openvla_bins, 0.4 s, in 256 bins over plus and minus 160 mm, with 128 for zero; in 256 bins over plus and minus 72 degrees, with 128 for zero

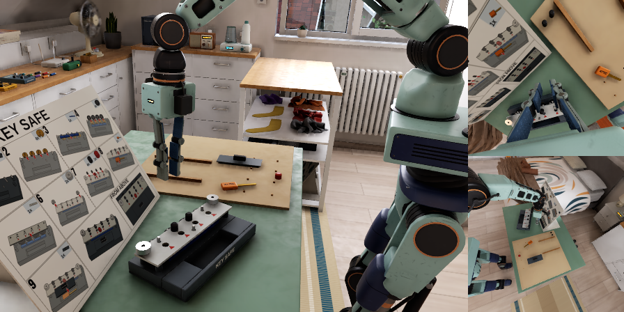R -140 25 836, -6 93 35, 61 -24 75, 22. Base. Camera 476, 5 -92 -40

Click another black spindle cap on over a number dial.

118 110 169 130 71 108 44 128 128 128
